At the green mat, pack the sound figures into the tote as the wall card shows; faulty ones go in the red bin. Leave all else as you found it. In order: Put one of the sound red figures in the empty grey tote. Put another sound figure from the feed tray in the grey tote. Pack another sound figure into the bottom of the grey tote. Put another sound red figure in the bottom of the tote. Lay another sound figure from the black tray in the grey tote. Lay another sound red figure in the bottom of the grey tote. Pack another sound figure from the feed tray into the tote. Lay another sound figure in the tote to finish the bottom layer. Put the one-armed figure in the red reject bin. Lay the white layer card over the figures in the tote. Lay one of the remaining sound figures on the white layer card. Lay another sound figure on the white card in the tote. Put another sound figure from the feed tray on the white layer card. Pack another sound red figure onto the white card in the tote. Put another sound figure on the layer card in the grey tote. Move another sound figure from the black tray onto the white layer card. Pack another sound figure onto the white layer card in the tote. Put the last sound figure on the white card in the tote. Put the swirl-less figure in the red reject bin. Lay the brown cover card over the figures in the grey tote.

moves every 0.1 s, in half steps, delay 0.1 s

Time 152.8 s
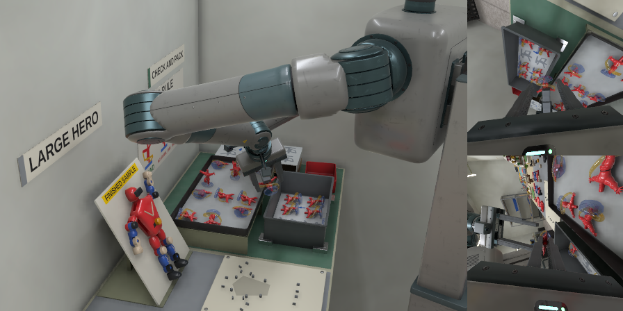C524 R529683616520528406526591532014e589620678 L530680609521582554409537480061e458593517

L511536523
L508524513
L506514508
hold
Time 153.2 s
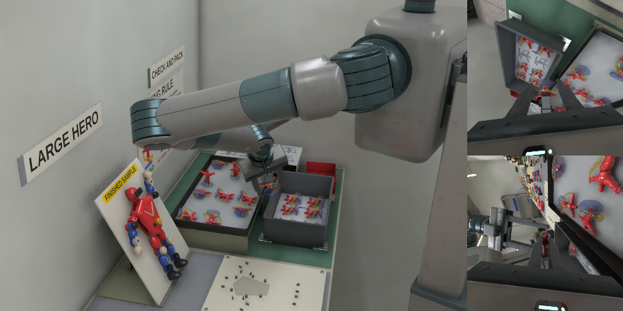C524 R530683616519528406526591532014e589620678 L531685613521582554409537480061e461599521

hold
hold
L501498498500500500483
hold
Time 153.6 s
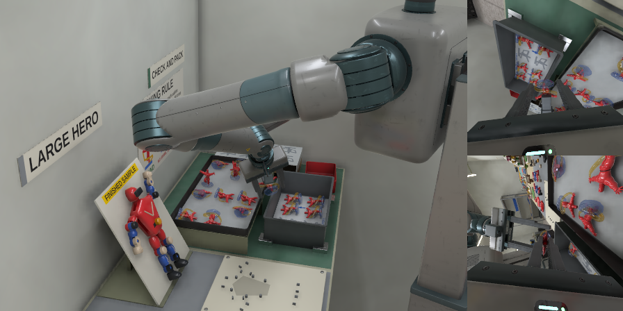C524 R530683616520528406526591532014e589620678 L531686613521582554409537480061e461600522

hold
hold
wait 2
R503498497500500500511
hold
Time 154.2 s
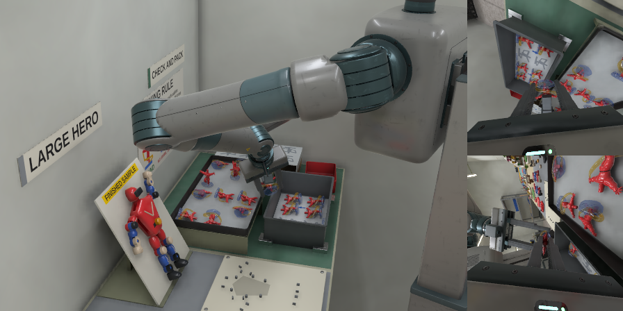C524 R529683616519528406526591532014e589620678 L532686613521582554409537480048e461599522

hold
hold
R498496506
R496492520
R489484545504500501500
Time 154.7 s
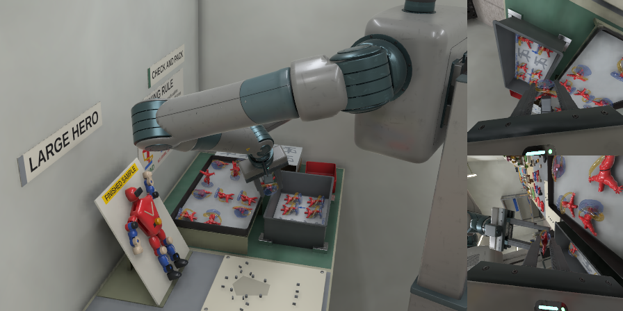C524 R530683617519527406526591532025e590620678 L531686613521582554409537480048e461599522

R478476577510500501500
R458476593523502506500 L509500499498496499500
R432484595545506511500 L523504501494492498500
R406496580564508515500 L541510503483480494500e522520548
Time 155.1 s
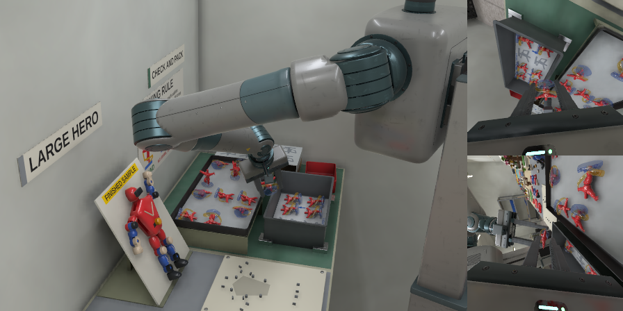C524 R525680628518534408525589537025e587617679 L532686613521582553409537479048e461600522

R385504560576510517500 L561516506468462487500e538532576
R373512539582512519489 L575522508457444483500e554540603
R366516522584512520500 L586524508449430483500e570550617
R366518510584512520500 L592526508446420486500e586554626
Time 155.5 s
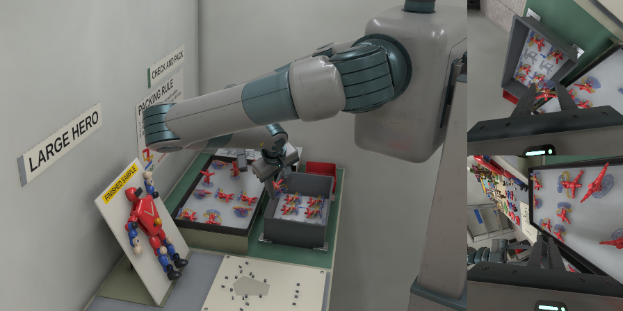C524 R509682637510567426521571567014e581604682 L540689614517588544418537456048e466604530

R369518500582512519500 L595524507444416490500e600558624
R382514494572510518500 L595522507445414494500e609556621
R396510490560508516500 L594522504448414497500e617554611
R417506489544506513500 L587520504454420504500
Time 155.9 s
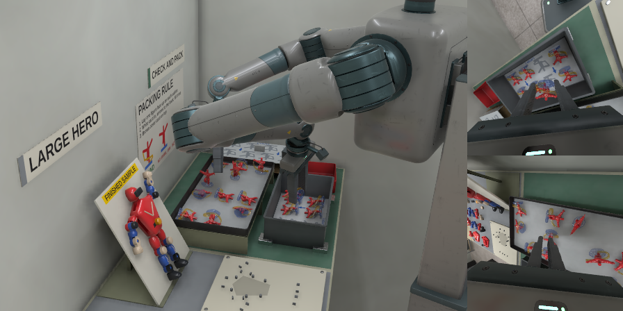C524 R489685638500591459520540589014e569592679 L554693616508597522448523417048e480613549

R441504488528504510500 L578516505462430506500
R463504490 L564512505472446508500
L551508505482464504500
R491500495 L535506501491478503500
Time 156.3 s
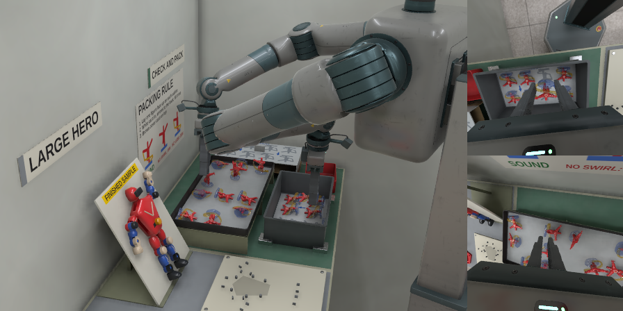C524 R480686636495596474521527594014e560587674 L566696617501600503481503402048e497620563

hold
hold
hold
hold
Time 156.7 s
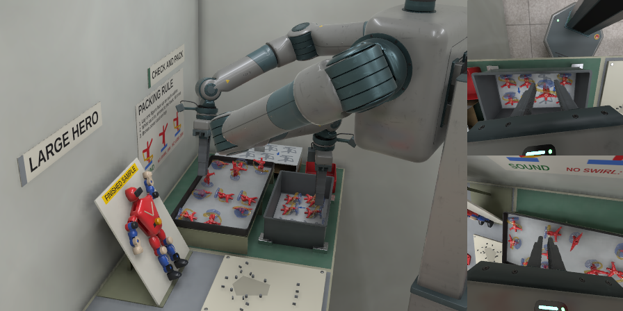C524 R479686636494596474521526594014e559587673 L569697618500600500488500401048e502622566

hold
L503512499
R501500496 L503528499
R500510494 L501556498
R499524489 L501578498
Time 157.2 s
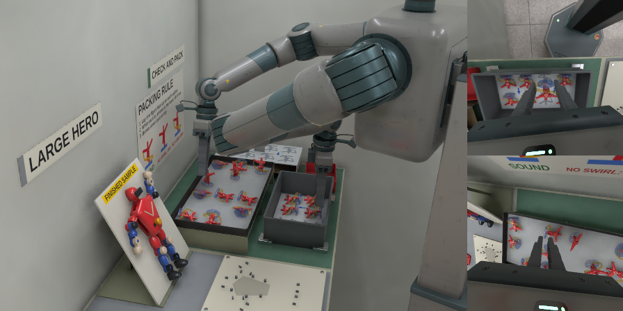C524 R479686636494596474521526594014e559587673 L569698618500600500488500401048e503622566

R499542485 L499588496
R498554482 L499584496500500500500
R498556482 L499572497
R497552484 L501558498
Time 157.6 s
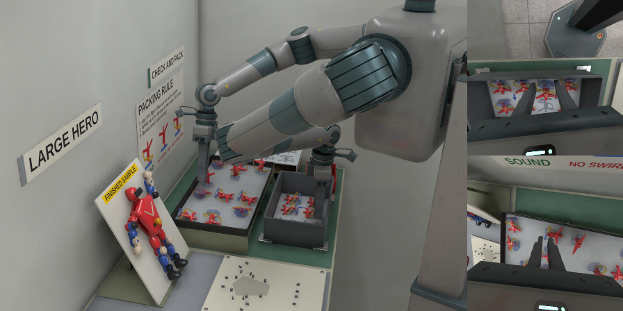C524 R479691635494596474521526594014e558590671 L569710618500600500488500401048e506628564

R498538487502500501500 L501542498
R501526492 L501528496
hold
L501506498
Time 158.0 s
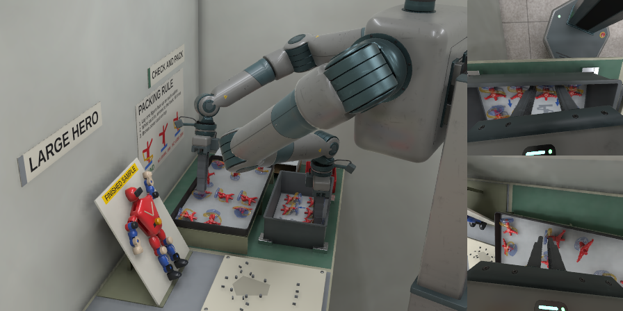C524 R478699633495597474521526594014e556595668 L569718618500600500488500401048e508632562

R499500496
hold
L501498498
R501498496500500500487 L501498498500500500510
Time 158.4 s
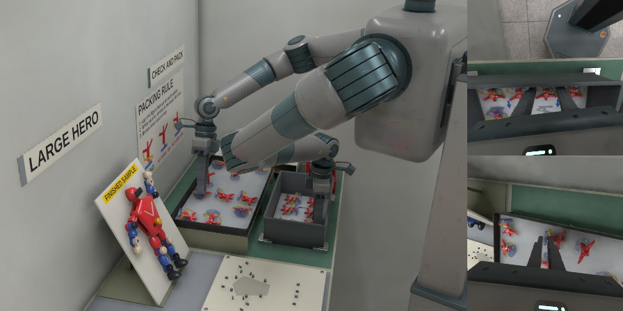C524 R478699633494597475521526594014e556595667 L569719618500600500488500401048e509632562

L501498498500500500506
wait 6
L499498496
hold
hold
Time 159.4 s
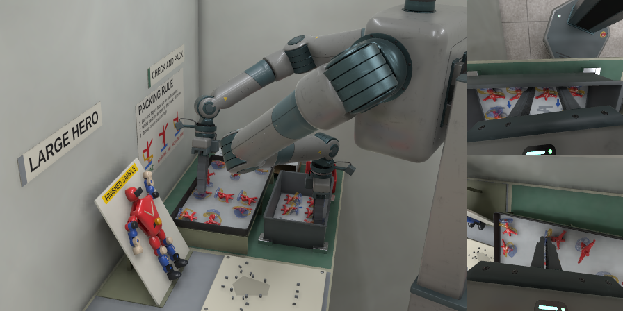C524 R478699633494597475521526594004e556595667 L569719618500600500488500401054e509632562

hold
hold
L499482497e489488507
L499464497e483480507
L491430497505496497500e462470500
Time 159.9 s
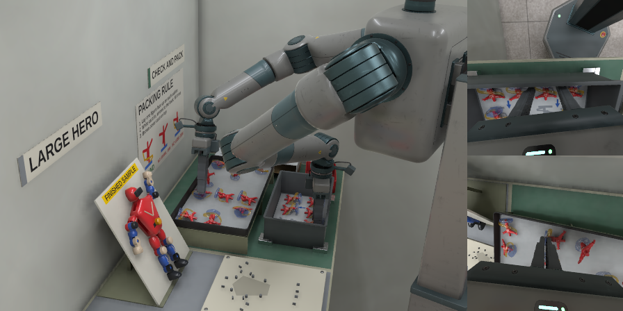C524 R478699633494597475521526594004e556595667 L569719618500600500488500401054e508632562

L480404496509488492500e441466482
L462396494519470481500e410476440
L446402497530452468500e392492396
L432414496536440457500e387514352
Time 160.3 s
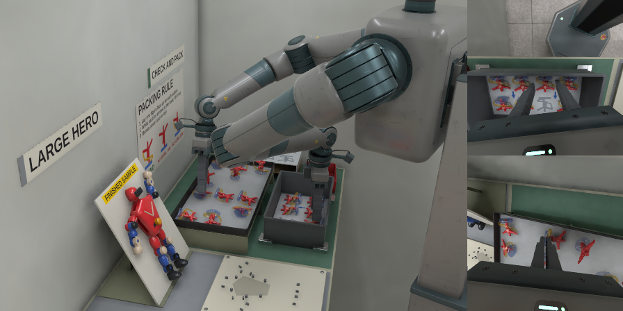C524 R478699633494597474521526594004e556596667 L567707618503600504493504400054e501627560

R501496496 L423422497538434450500e395526323
R501484496 L417428495536432443500e412530304
R503466497497502503500 L414432492534432437507
R510438491482510509500 L411430489529436432500
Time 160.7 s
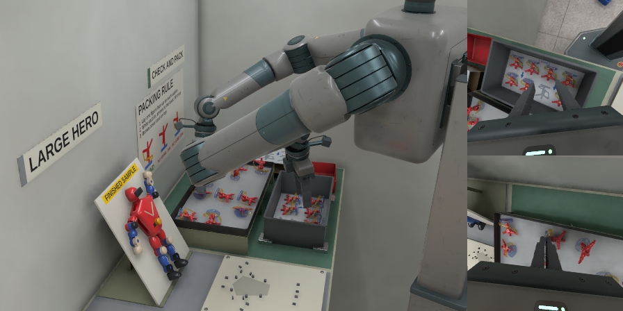C524 R478699632494597475521526594004e556595668 L556695617522594526528519406054e485630537

R520418484465520516500 L408430486526438429500
R536408474448528523500 L402428484523442425500
R549410468434534526500 L399426481520444422500e477492323
R562418466427536528500 L396424478517450419500
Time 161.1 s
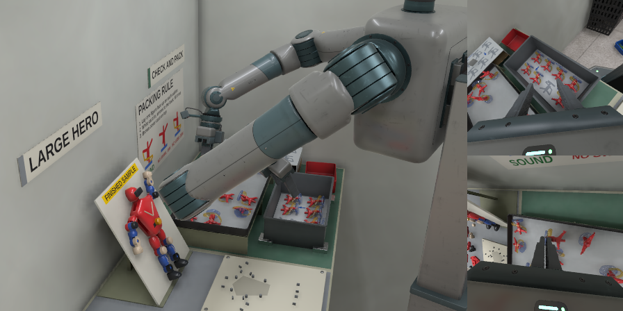C524 R480689630486592464526539588004e565593676 L543685615541578548563515423061e478633507

R568424466423534527500 L393422474515454417500
R575432464420532526500 L388422471514458416500e516504372
R580436464418530525500 L387422466512464415500e533520389
R585444465416528523500 L390432463512472428500
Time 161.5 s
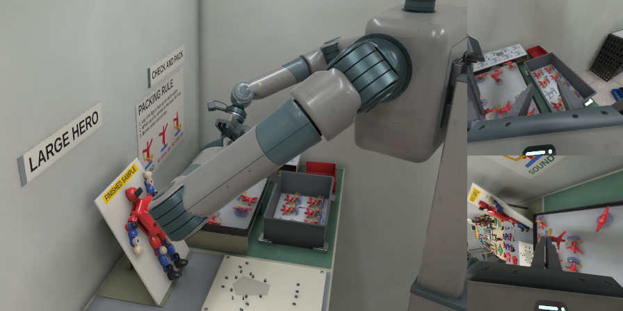C524 R489678625466570437532572562004e590602687 L528674612555553565580489441061e476631484

R589446469415526522500 L401446462508480444500
R592452472415522520500 L422464468506488464500
R589458473416518518500 L444480477
R584464477425514517500 L467490485503496491500
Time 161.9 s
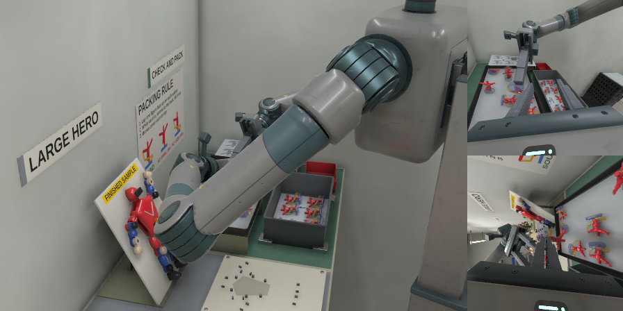C524 R502670620450534420529593522004e616620685 L512665606560531574579464450061e480634473

R576472481438512515500
R562480485456508511500 L493498496
R548488489472504508500 L499500497
R532492492
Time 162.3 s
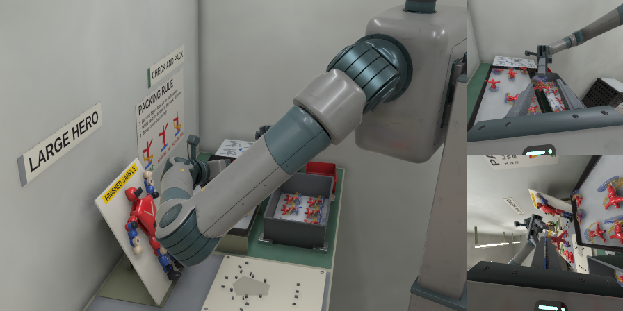C524 R514665616444501417522597487004e631633677 L508664605560528575578462451061e481634471

hold
hold
R503498497
hold
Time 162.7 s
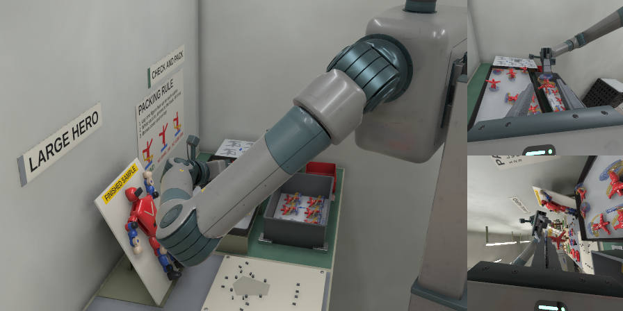C524 R518664616443495418520596480004e635635675 L508664605560528575578462451061e481634471

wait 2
L509502510
L520506522
L532512536
L541516548
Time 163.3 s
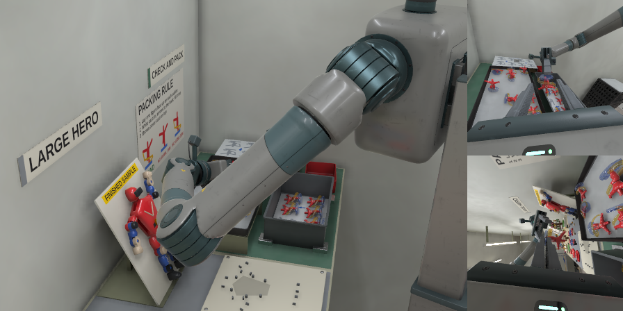C524 R518664616443495418520596480004e635635675 L509665606560528575578462451061e481635472

L541516548
L538514544
L529510533
L520508522
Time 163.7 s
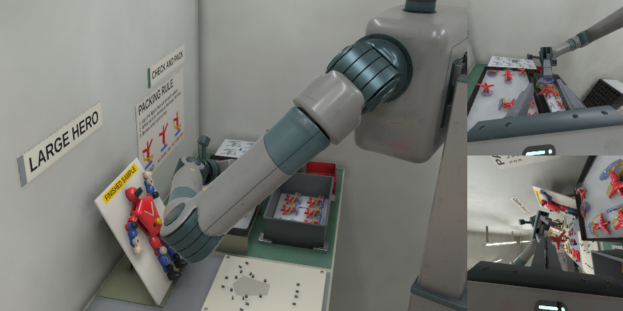C524 R518664616443495418520596480004e635635675 L515667614560527575578462451061e482637478

hold
hold
hold
hold
L501498498500500500483
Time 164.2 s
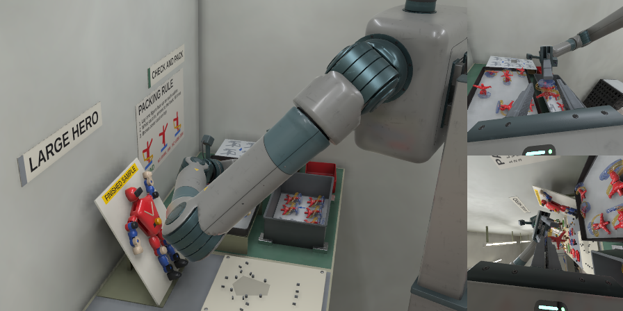C524 R518664616443495418520596480004e635635675 L517668616560528575578462451061e483639481

hold
hold
hold
hold
hold
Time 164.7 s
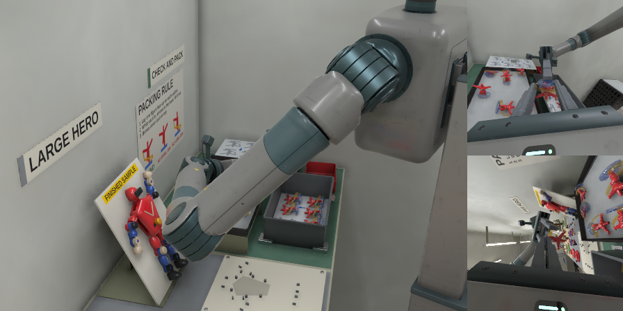C524 R518664616443495418520596480004e635635675 L517668616560527575578462451048e483639481

R503498497500500500512
hold
hold
L503498499
R507498504
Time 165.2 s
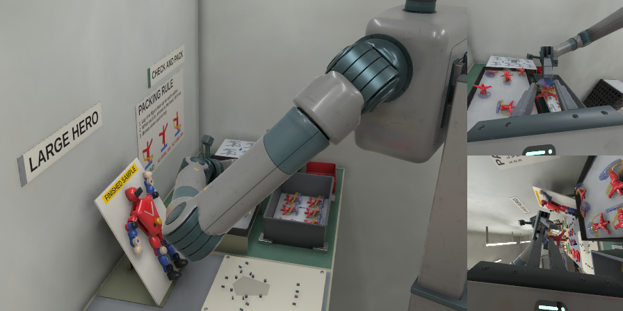C524 R518664616443495418520596480016e635635675 L517668616560528575578462451048e483638481

R513500517
R523504539508500496500 L508502501501502504500
R527512564522500492500 L520512504500502513500
R528522581541498486500 L535524508496508530500
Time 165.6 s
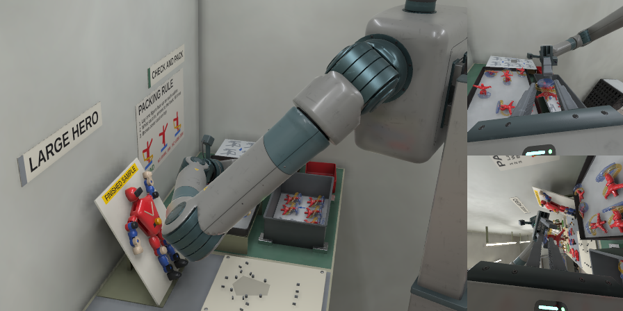C524 R520665619443497418521596482016e636634675 L517668616560528575579462451048e483638481

R523530590560496480500 L547538510495516553500e461464542
R517536592572494474500e492374580 L555544512492526573500e448448567
R512538595580494470500 L558550511490534587500e449446588
R511538599582492469511 L556550510486542592500
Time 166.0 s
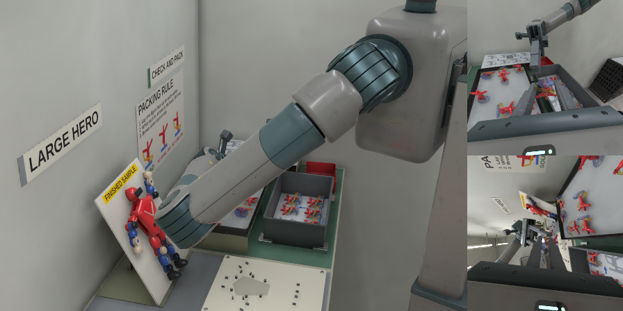C524 R523670632446526420531595510016e638621685 L524674618557545569582482445048e478635486

R512536601583490467500 L554552510484548592500
R514534604583488467500 L550550508482554591500
R513532606584486465500 L550550508479558588500
R514530608582484464500 L551548506476564583500e504450683
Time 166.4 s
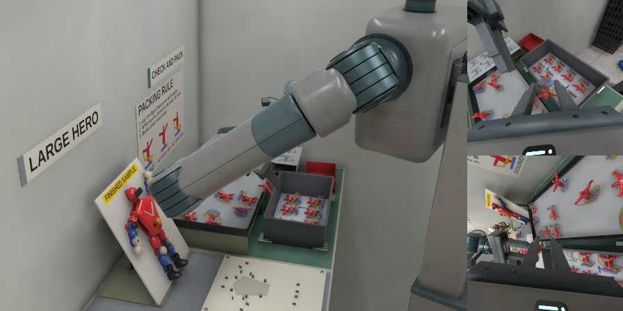C524 R525676647458565437544575549027e633602694 L533682620543574551566513426048e473628503

R514528610580482462500 L551546506472566577500e518442696
R514526610579480461500 L547544503468570571500
R512522608577480458500 L548540501463572566500
R512518601570480460500 L546536501462570557500
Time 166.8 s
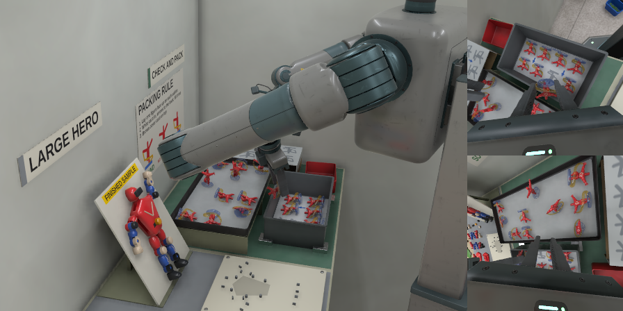C524 R527681663478592467549540578027e623590698 L541690621523594527529520406048e475621531

R509514592560482465500 L544532502463564547500
R508510577545486473500 L539526503469550536500
R506508559530492480500 L535520503478534522500
R504504537 L527514503487518513500
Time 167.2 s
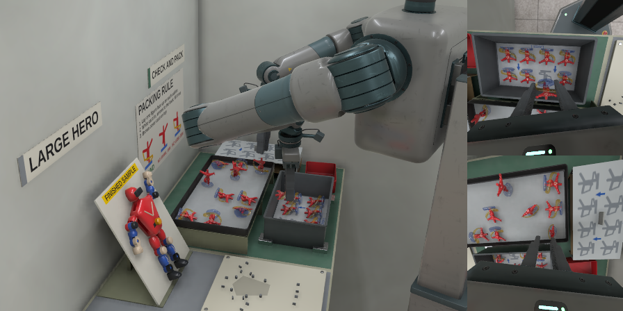C524 R528683678496600495545506589027e610585698 L547695622504600504493504400048e485613557

R502502520508498494500
hold
L503500497
hold
